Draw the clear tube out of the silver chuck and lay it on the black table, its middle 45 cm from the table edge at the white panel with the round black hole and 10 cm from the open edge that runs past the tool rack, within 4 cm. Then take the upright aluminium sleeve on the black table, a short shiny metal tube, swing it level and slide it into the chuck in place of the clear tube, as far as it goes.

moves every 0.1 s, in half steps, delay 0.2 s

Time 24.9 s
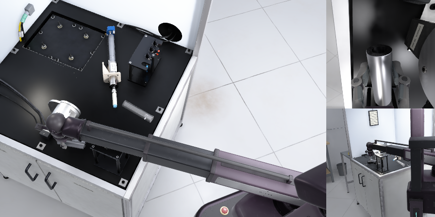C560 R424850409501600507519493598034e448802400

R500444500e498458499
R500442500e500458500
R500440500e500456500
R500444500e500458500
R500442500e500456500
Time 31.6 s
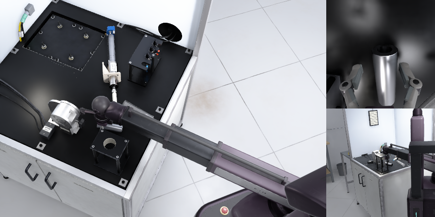C560 R460865434499600501520500598056e484816423

R528492494507500531500
R533488494507500535500
R533484494508500538500
R533480494508500538500
R531476493507500535500
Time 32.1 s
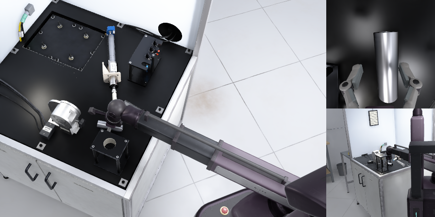C560 R466864433475597505520500598056e501816419

R528474494507500531500
R523476496505500524500
R514482497504500517500
R507490499503500510500
hold
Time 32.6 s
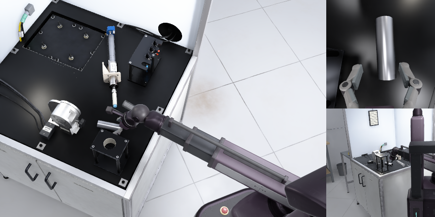C560 R474858431447584511520500598056e523816414

hold
R500502504
R503502510497500501500
R502500512
R503498510
